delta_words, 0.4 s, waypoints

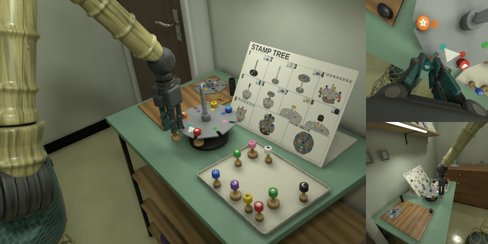R -136 667 1033, 0 100 0, 74 0 -68, 20. Base. Camera 779, -8 54 84, 99 15 0

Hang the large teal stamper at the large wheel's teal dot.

R right 19 away 8 close 20
